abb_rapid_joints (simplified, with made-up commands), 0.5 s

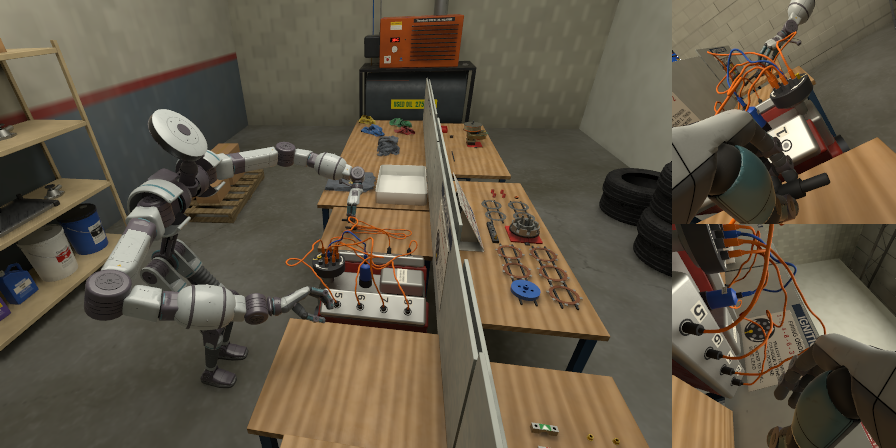R joints 114 79 -114 106 -82 -15 121, 784 -425 188, 84 -8 -54, 38 79 47, 34, tips 21 31 153, 34 85 154, 9 85 154. L joints 110 51 -100 62 -36 72 90, 799 360 128, -3 -20 -98, -6 98 -20, 13, tips 21 -39 153, 35 -73 155, 9 -71 155. Torso joints 460. Base. Camera 1005 -1361 1148, -15 84 -52, 99 15 -4
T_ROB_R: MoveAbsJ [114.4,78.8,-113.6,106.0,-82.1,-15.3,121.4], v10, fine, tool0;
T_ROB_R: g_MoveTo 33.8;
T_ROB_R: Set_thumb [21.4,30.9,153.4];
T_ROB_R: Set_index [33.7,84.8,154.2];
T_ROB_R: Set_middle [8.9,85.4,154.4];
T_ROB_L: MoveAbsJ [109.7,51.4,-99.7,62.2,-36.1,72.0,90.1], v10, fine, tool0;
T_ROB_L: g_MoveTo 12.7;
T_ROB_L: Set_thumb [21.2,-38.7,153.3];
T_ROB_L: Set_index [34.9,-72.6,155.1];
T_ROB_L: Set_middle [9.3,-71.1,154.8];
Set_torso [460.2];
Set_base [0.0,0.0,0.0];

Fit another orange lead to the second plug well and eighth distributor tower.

T_ROB_R: MoveAbsJ [115.1,78.7,-112.8,106.6,-79.2,-14.4,118.6], v30, fine, tool0;
T_ROB_R: g_MoveTo 41.6;
T_ROB_R: Set_thumb [21.4,25.4,153.3];
T_ROB_R: Set_index [33.7,90.3,154.2];
T_ROB_R: Set_middle [8.9,90.4,154.3];
T_ROB_L: MoveAbsJ [106.6,49.3,-87.8,52.2,-22.1,72.9,84.2], v300, fine, tool0;
T_ROB_L: g_MoveTo 0.4;
T_ROB_L: Set_thumb [25.2,-75.8,138.3];
T_ROB_L: Set_index [30.8,-54.2,147.6];
T_ROB_L: Set_middle [7.2,-54.6,146.3];
Set_base [0.0,0.1,0.0];
